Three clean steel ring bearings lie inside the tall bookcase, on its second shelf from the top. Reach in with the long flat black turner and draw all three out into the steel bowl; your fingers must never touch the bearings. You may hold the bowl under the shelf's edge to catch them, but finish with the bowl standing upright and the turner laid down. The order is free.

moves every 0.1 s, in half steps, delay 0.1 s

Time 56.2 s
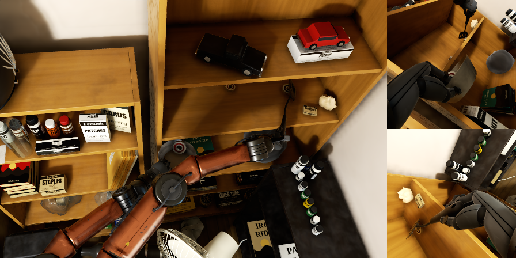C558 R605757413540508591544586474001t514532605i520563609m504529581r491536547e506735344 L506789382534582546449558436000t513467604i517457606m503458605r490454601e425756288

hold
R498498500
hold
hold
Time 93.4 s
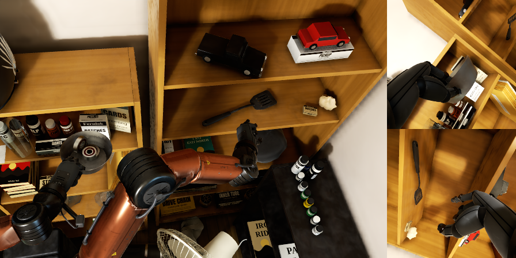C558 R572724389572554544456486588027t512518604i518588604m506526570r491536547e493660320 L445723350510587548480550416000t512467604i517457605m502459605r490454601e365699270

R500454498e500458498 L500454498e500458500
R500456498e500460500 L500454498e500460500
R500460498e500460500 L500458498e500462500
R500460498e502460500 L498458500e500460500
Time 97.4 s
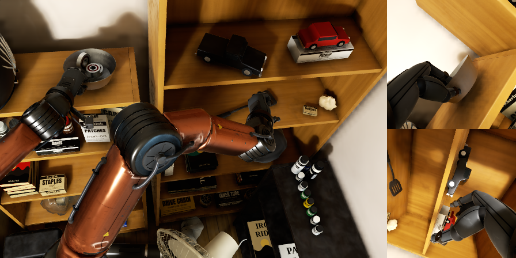C558 R572690389572554544456486588046t513498604i513577607m505537562r492534555e494624321 L445694401509584554485555418000t512467604i517457605m502458605r490454601e400673287

L499508510506500499500
L498506504
L500504500
L500502498504500500500
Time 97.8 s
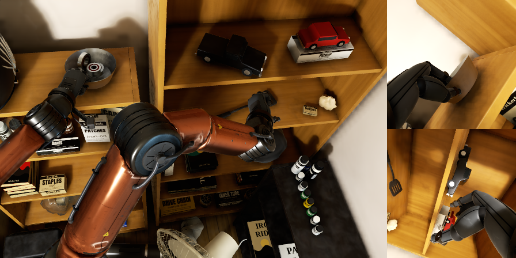C558 R572690389572554544456486588046t513498604i513577607m505537562r492534555e494624321 L445696403509583556486556419000t512467604i517457605m502458605r490454601e401675288

L500500498
hold
hold
hold
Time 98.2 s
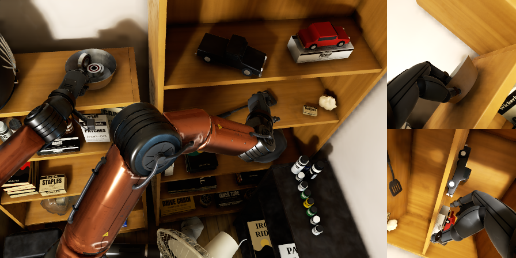C558 R572690389572554544456486588046t513498604i513577607m505537562r492534555e494624321 L445697403509582556486557419000t512467604i517457605m502458605r490454601e401676288

hold
hold
R502500496 L500496498
hold
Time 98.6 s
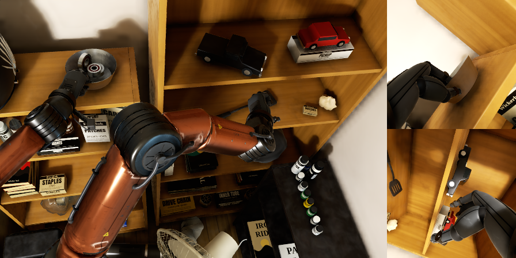C558 R572690389571554545456486588046t513498604i513577607m505537562r492534555e494624321 L445697402509582556486557419000t512467604i517457605m502458605r490454601e401676288

hold
hold
L500498498
L500500498
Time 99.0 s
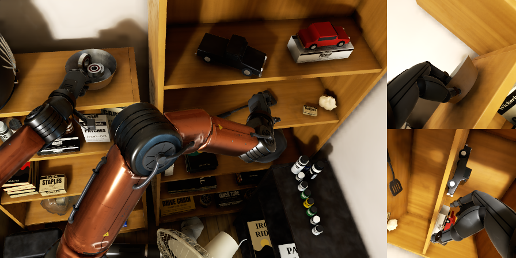C558 R572690388572554544456486588046t513498604i513577607m505537562r492534555e494624321 L445697402509582556486557419000t512467604i517457605m502458605r490454601e400676288

L500502498
L500504500
L500504500
L500504498
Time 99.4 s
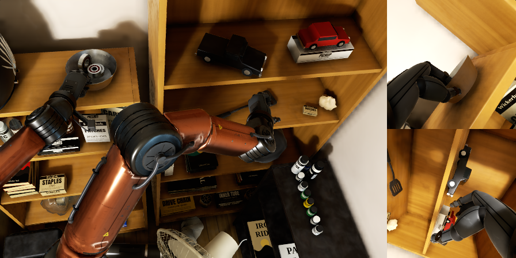C558 R572690388572554544456486588046t513498604i513577607m505537562r492534555e494624321 L446698402509582556486557419000t512467604i517457605m502458605r490454601e400676288

L500504498
L498506500
L498506500
R500498500 L500506500
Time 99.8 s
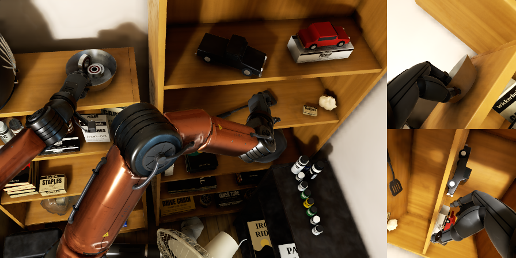C558 R572690388572554544456486588046t513498604i513577607m505537562r492534555e494624321 L445700402509582557485557419000t512467604i517457605m502458605r490454601e400677288

L500494498
R500500498
R500500498
hold
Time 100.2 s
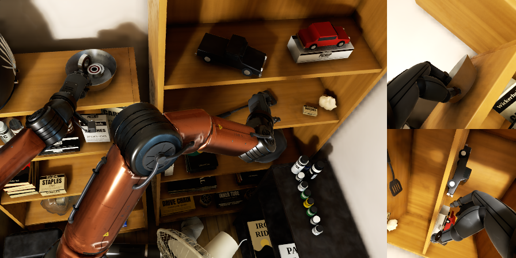C558 R572690388572554544456486588046t513498604i513577607m505537562r492534555e494624321 L445699402509582557485557419000t512467604i517457605m502458605r490454601e400677288

hold
hold
L500500500500500500500t501481492i499511496m502506497r500501500
L500502500t500499500i500501500m500501500r500501500
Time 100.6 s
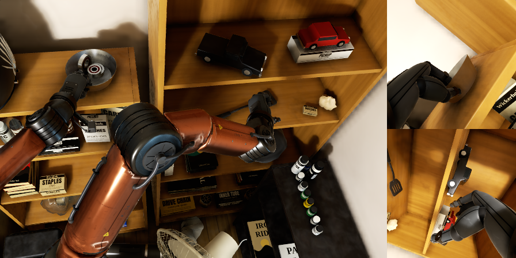C558 R572690388572554544456486588046t513498604i513577607m505537562r492534555e494624321 L445700402509582556485557419000t512467604i517457606m502458605r490454601e400677288

L500502498504500500500t500502500i500498500m500498500r500498500
L500502498506500499500t500503500i501494501m499496500r500496500
Lt500507499i500490499m499491500r500493500
L500498496502500498500t501508499i500489498m500490500
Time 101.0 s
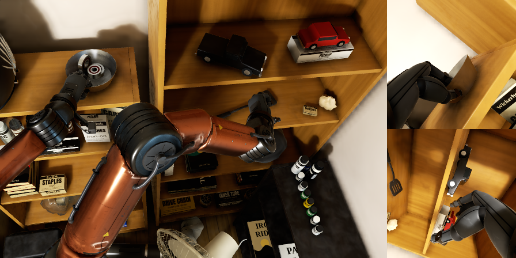C558 R572690388572554544456486588046t513498604i513577607m505537562r492534555e494624321 L446700402510581558486559421006t512472604i517452607m501454605r489450601e399678288

L499490494t501505500i501490499m501492500r500497501
L497480492t501500500i501497499m501496500
L499470486m502499500
L500462482i500503500
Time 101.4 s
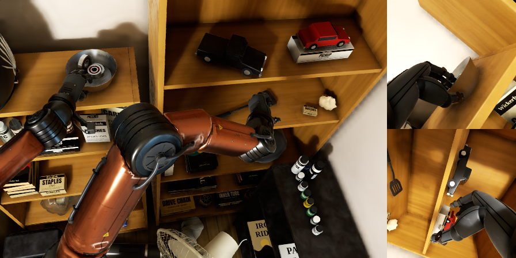C558 R572690388572554544456486588046t513498604i513577607m505537562r492534555e494624321 L445696401510580559486559421017t513476604i518445605m502447605r489447602e397676287

L497460472
L492466461
L487474443500500502500e438486480
L483482425e425492473
